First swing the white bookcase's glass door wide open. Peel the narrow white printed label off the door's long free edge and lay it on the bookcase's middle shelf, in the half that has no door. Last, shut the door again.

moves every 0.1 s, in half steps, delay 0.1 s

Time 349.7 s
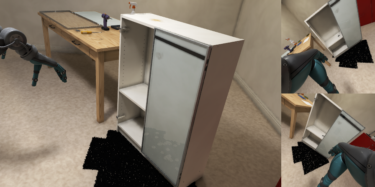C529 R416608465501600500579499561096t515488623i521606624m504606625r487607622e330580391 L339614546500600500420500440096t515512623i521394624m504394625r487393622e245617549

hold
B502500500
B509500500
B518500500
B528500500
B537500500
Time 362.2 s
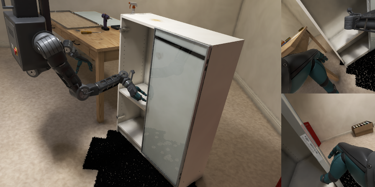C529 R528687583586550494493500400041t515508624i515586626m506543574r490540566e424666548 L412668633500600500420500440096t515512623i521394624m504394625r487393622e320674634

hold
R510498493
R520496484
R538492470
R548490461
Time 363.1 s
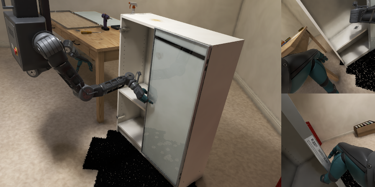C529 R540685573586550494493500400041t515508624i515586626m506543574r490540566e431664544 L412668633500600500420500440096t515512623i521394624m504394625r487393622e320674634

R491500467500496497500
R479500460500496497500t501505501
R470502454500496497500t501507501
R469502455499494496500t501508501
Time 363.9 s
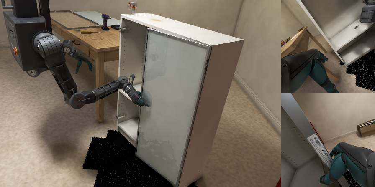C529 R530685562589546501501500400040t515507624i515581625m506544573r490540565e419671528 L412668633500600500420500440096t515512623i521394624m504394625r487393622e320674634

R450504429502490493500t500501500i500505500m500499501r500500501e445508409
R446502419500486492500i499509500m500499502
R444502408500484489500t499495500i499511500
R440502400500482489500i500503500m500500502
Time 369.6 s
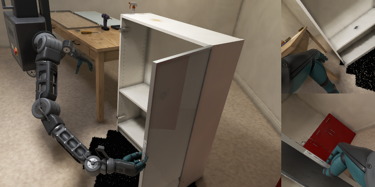C529 R524678435571500571571500429008t515529625i515560626m506543575r490540566e406650470 L412668633500600500420500440096t515512623i521394624m504394625r487393622e320674634

Rt503525491i505474489m500500497r500500497
Rt503531487i506470485m500500497
Rm500500497r500500497
Rt503532487i506470485m500500497r500500497
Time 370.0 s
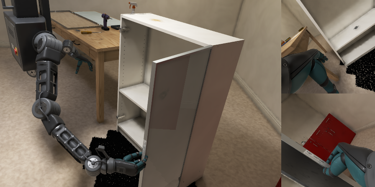C529 R524678435571500571571500429005t515530624i516557625m506544572r490540563e406650470 L412668633500600500420500440096t515512623i521394624m504394625r487393622e320674634

R497500497500500500500i506471485m500500497
Rt504532486m500500497r500500497
R496500498501500499500
R494500497504500496500m500500497r500501497
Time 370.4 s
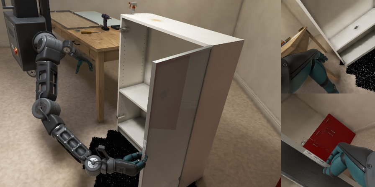C529 R524678435571500570570500429005t515530624i516557625m506544568r490540559e405651470 L412668633500600500420500440096t515512623i521394624m504394625r487393622e320674634

R492502494506498495500
R493502493507498493500m500500497r500501498
R492502491507500490500
R490502490507500490500m500500497r500501499
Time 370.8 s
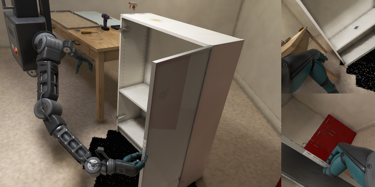C529 R524678435571494570570500429005t515530624i516557625m506544565r490541557e407651471 L412668633500600500420500440096t515512623i521394624m504394625r487393622e320674634

R489502491509500492500
R489502488507498493500
R489502488509498492500
R489502485509500492500
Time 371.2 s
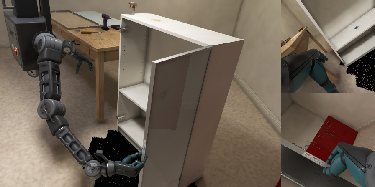C529 R524678435570486570571500429006t515530624i516557625m506544563r490542556e411652473 L412668633500600500420500440096t515512623i521394624m504394625r487393622e320674634

R488504487509500492500
R486504485507500493500
R485502484507500493500
R484502482509502492500
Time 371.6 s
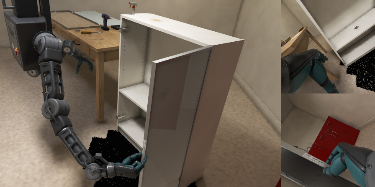C529 R523678434569478569571500429006t515530624i516558625m506544563r490542556e415652474 L412668633500600500420500440096t515512623i521394624m504394625r487393622e320674634

R484502485509500492500
R488502490509500492500t503526488m500501500r500501499
R488500487509500492500
R485500481509500492500
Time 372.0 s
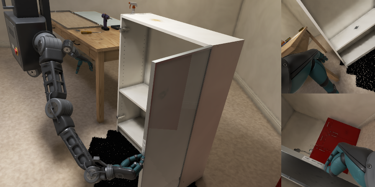C529 R521678433568470567571500429000t515537622i517550623m506545563r490543556e419651475 L412668633500600500420500440096t515512623i521394624m504394625r487393622e320674634

R485500481507500493500
R486500485507500493500e554468496
R485500490507500493500e558462495
R485500492506500495500e540470496
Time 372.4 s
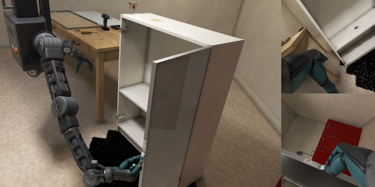C529 R520678430566464566571500429000t516537622i517551623m506545563r490543555e429645475 L412668633500600500420500440096t515512623i521394624m504394625r487393622e320674634

hold
hold
hold
hold
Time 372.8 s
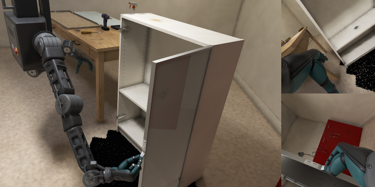C529 R519677430565463566571500429000t516537622i517551623m506545563r490543555e431644474 L412668633500600500420500440096t515512623i521394624m504394625r487393622e320674634

R490502490500502503500e470520500
R486500488e445534502
R483496488497502503500
R489496491497500503500t503516493i503485492m500500499
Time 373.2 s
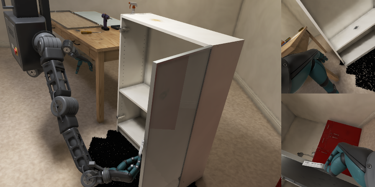C529 R517677429566464565570500429000t514538622i517549623m506545563r490543555e426647474 L412668633500600500420500440096t515512623i521394624m504394625r487393622e320674634

R495494491497500503500t503509497i502492497
R493494490i501493497
R486494488t503512496i502489495
R485494487t503515494i502486493
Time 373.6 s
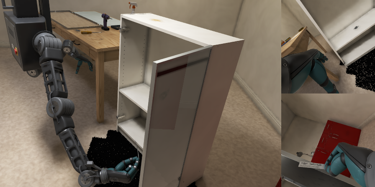C529 R516676427567466566570500429000t515539622i519548623m506545562r490543555e420649473 L412668633500600500420500440096t515512623i521394624m504394625r487393622e320674634

R485492487t503518492i502483490
R488490487t503520491i500482489m500500501
R488488487t505521490i503480488
R488488487t502498503i498510504m500499512r500497511
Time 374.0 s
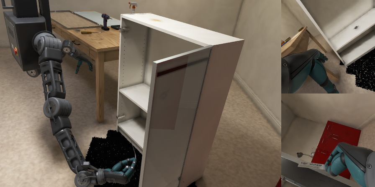C529 R513675424567466566570500429000t512540622i518547622m506545563r490543555e417649472 L412668633500600500420500440096t515512623i521394624m504394625r487393622e320674634

R490494490i498511504
R496498496501500499500t503499502i499510503
Rt501503501m500500503
Rt501506498i501494498
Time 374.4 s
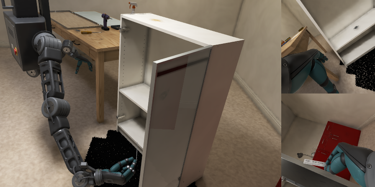C529 R512674423567465566570500429000t515539624i517558626m506544574r490540566e417648471 L412668633500600500420500440096t515512623i521394624m504394625r487393622e320674634

Rt502517493i503481493m500500497r500500497
Rt504526487i505472486m500500497
Rt503522489i504477488m500500497r500500497
Rt502513494i502486494m500500497r500500497
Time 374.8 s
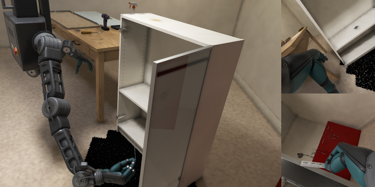C529 R512674423567465566570500429000t514544623i518552624m506544572r490540564e417648471 L412668633500600500420500440096t515512623i521394624m504394625r487393622e320674634

Rt501495502i499506502m500500503r500500502
Rt501495501i499504501m500500503r500500503
Rt500497500i496502500m500500501r500500501
R496500507499500501500t501505497i500493497m500500498r500501498
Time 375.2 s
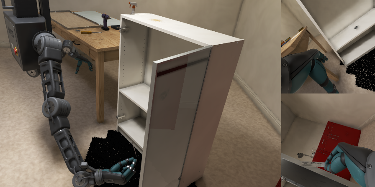C529 R512674423567465566570500429000t515540623i518555625m506544573r490540565e417648471 L412668633500600500420500440096t515512623i521394624m504394625r487393622e320674634

R489500521494500505500t502515494i502485493m500500497r500500497
R477502540490500510500t502513495i502487494m500500497r500500497
R468502557484498512500t501506498i500494498m500500497r500500497
R461502569481498515500t500497501i498502501m500500497
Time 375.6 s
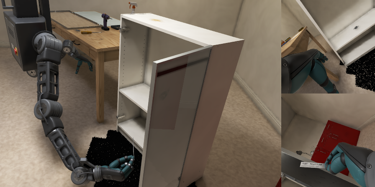C529 R508675430568474568571500429000t515543622i519552624m506544569r490541561e401654474 L412668633500600500420500440096t515512623i521394624m504394625r487393622e320674634

R458502583477498516500m500500497r500501497
R454500598474496519500r500501499e375504527
R450500607472496520500t501502499i501498499m500501500r500501500e379490523
R448498609471496522500t501506498i501494498m500501499r500501500e382464506
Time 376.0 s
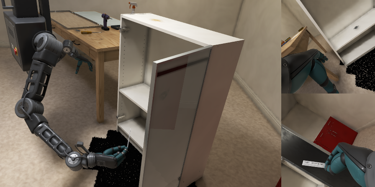C529 R499676449569495572572497430000t514541623i517554625m506544566r490542559e376655478 L412668633500600500420500440096t515512623i521394624m504394625r487393622e320674634

R450500607471496522500m500501498r500501498e393442491
R457502606474496522500t501500500i499500500m500500497
R470502605475494520500i499501500m500500499r500500499
R485504610475492518500m500499502r500499502
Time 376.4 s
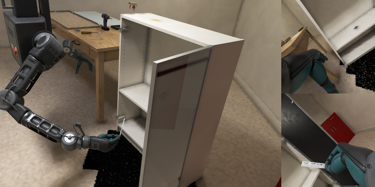C529 R490678467568517572573496432000t515541622i517554625m506545564r490543557e360647477 L412669633500600500420500440096t515512623i521394624m504394625r487393622e320674634

R503504615474490516500
R519506617474490516500t501505499i501495499
R526506615475490515500m500501499r500501499
R527506614475490515500m500501498r500501498
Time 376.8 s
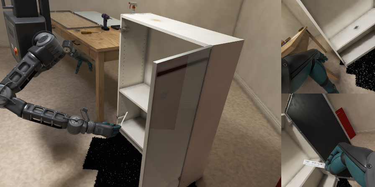C529 R491680493559539570578492438000t515542623i517553625m506544566r490542559e358636469 L412668633500600500420500440096t515512623i521394624m504394625r487393622e320674634

R527506617475490515500t500500501i499500500e576464435
R527508620477490516500t500499500m500500501r500499501e593474441
R527510620477492516500t500500499m500499502r500499502e602492457
R527510617477492516500t501503499i501497499e617498467
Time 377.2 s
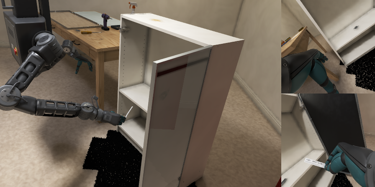C529 R496683517550556566583491445000t515541623i516554625m506544566r490542559e375631458 L412668633500600500420500440096t515512623i521394624m504394625r487393622e320674634

R526510615477490516500t501506499i501495498m500500499r500501500
R524510617477490516500t501506499m500501498r500501498
R526510618475490518500t501501500i500500499m500501498
R526508621474490516500m500499500r500499500e656512526
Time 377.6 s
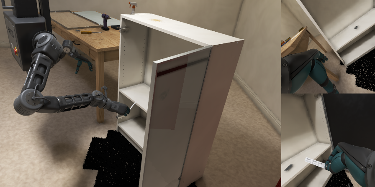C529 R500685537541569559587491451000t515542623i517554625m506545565r490543558e394632456 L412668633500600500420500440096t515512623i521394624m504394625r487393622e320674634

R525508611477490513500i500499500m500499502e644512540
R521508601480492513500r500499502e624516551
R518510593481492515500t500501500m500500502r500500502e603526563
R518506595480492513500t501505498i501494498m500500501r500500501e581542578
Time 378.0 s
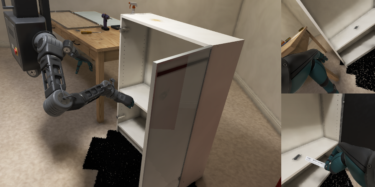C529 R504688560529583548590493458000t515542623i517554625m506544567r490541559e427637466 L412668633500600500420500440096t515512623i521394624m504394625r487393622e320674634

R521508601480492513500t501506498m500501498r500501499e565560596
R523508615480490513500t500501500i500499500r500501498
R524508625478490515500i500499500m500500499r500500499
R525506627477490516500m500499501r500499501
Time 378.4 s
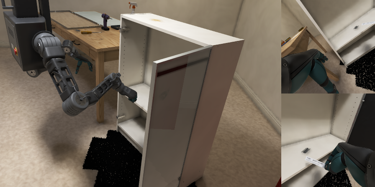C529 R508690581519592536593495464000t515542624i517554625m507545565r490542558e439650489 L412668633500600500420500440096t515512623i521394624m504394625r487393622e320674634

R524508622477490516500t500502499i500498499m500499502
R524512617480490513500t501506498i501494498m500500501
R523518610483492511500t501505498m500501498r500501498
R525524597489496505500t500501500i500498499m500500499r500501499
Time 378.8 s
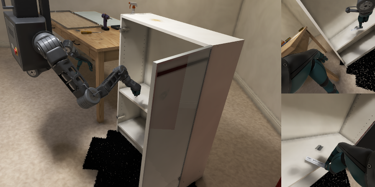C529 R513693604507597522595500470000t515542623i517553625m507544566r490542559e447655517 L412668633500600500420500440096t515512623i521394624m504394625r487393622e320674635

R526530583494498503500e517492594
R527536573m500499502r500499502
R527538570m500500502
R526540572
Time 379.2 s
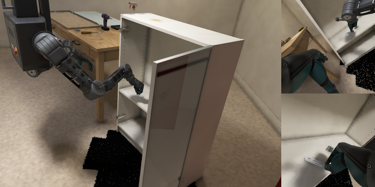C529 R518700619506598519596500470000t515542624i516554625m507544567r490541560e449653536 L412668633500600500420500440096t515512623i521394624m504394625r487393622e320674634

R525540570t501502499
R521538560
R516534543
R509530522
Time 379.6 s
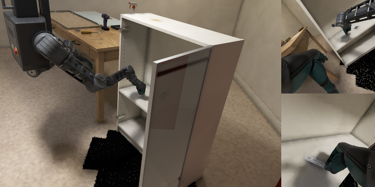C529 R523707632506598520595500470000t515542623i516554625m507544568r490541560e449649551 L412668633500600500420500440096t515512623i521394624m504394625r487393622e320674634

R504526507
R501520501
R500512500
hold
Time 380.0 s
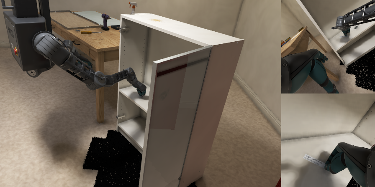C529 R523711633506598520595500470000t515542623i516554625m507544568r490541560e448649554 L412668633500600500420500440096t515512623i521394624m504394625r487393622e320674634

hold
hold
R500504500
R500508500
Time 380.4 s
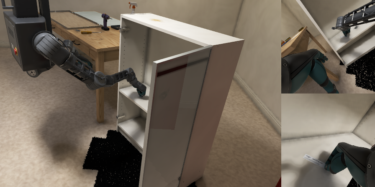C529 R523712633506598520595500470000t515542623i516554625m507544568r490541560e448649554 L412668633500600500420500440096t515512623i521394624m504394625r487393622e320674634

R500508500
hold
hold
Rt501505498i501494498
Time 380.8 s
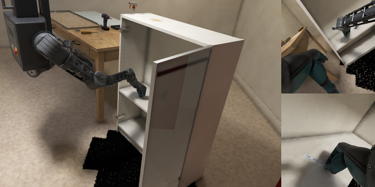C529 R523712633506598520595500470000t515542623i516554625m507544568r490541560e448649554 L412668633500600500420500440096t515512623i521394624m504394625r487393622e320674634

Rt501506498m500500498r500501498
Rt501503499i501496498r500501499
Rt501494501i500504500m500500502r500500502
Rt500485502i499513501m500501504r500499505
Rt500481502i498516501m500499507r500499506
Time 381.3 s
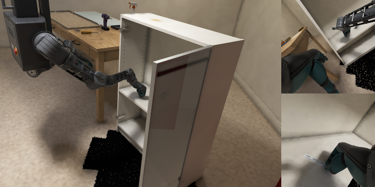C529 R523712633506598520595500470000t516539623i517557624m507544569r490541561e448649554 L412668633500600500420500440096t515512623i521394624m504394625r487393622e320674634

Rt499482501i498514501r500499505
Rt500485500i499510500
Rt499489500i499507500m500500501
hold
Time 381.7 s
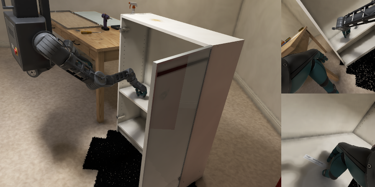C529 R523712633506598520595500470021t515521624i515570625m507543574r490540566e448649554 L412668633500600500420500440096t515512623i521394624m504394625r487393622e320674634

hold
Rt500507500i500497500r500500499
Rt501518497i502487497m500500498r500500497
Rt502529492i503476493m500500497
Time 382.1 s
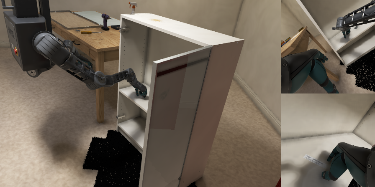C529 R523712633506598520595500470017t515524624i515568624m507543573r490540565e448649554 L412668633500600500420500440096t515512623i521394624m504394625r487393622e320674634

R500496497t503529490i504475491m500500497r500500497
R501478499t499490502i498510503m499500502r500500502
R503466500t499482506i498517506m499500502
R501462501m500500502r500500503
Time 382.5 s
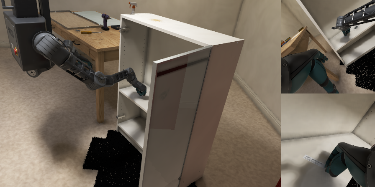C529 R523709632506598520595500470007t516531623i516564624m506543573r490540565e448649553 L412668633500600500420500440096t515512623i521394624m504394625r487393622e320674634

R500472500m500500501
R500484500
hold
hold
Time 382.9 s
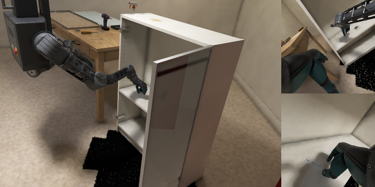C529 R523705632506598520595500470017t515524625i515569626m506543574r490540566e449649552 L412668633500600500420500440096t515512623i521394624m504394625r487393622e320674634

hold
R496494493t500496500i500504500
R491486481t500484500i500516500
R484472463e507512446
R476460448
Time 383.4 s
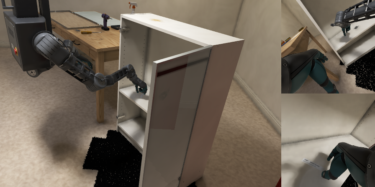C529 R522703630506598520595500470031t515515625i515579626m506543574r490540566e449650550 L412668633500600500420500440096t515512623i521394624m504394625r487393622e320674634

R474454437
R473456430501500499500
R473460418504504499500
R473466404507508496500
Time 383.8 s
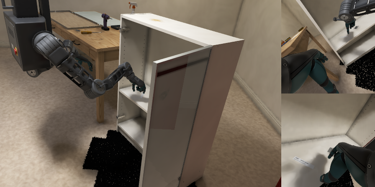C529 R516694616508597521595499470041t515508625i515585626m506543574r490540566e449654530 L412668633500600500420500440096t515512623i521394624m504394625r487393622e320674634

R474472393509510495500
R474478385510510493500e479498375
R474480382512512492500e475486370
R474480382512512492500e470476372
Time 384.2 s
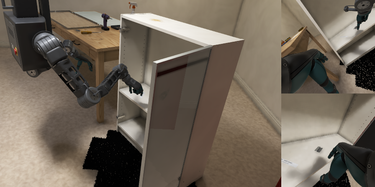C529 R512689596513596527593497464041t515508625i515585626m506543574r490540566e446655512 L412668633500600500420500440096t515512623i521394624m504394625r487393622e320674634

R474480385512512492500e464466377
R476480386512512492500
R476480383512512492500
R477480385510512493500e464422383
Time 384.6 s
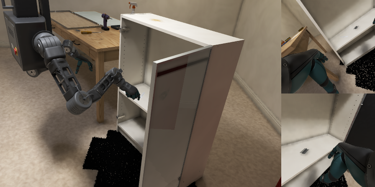C529 R506684571522591534589495455041t515508625i515585626m506543574r490540566e437645481 L412668633500600500420500440096t515512623i521394624m504394625r487393622e320674634

R478482395510510493500e477404396
R479486410509508495500e476408416
R480486420509508495500e448442433
R479486416509510495500e403488446
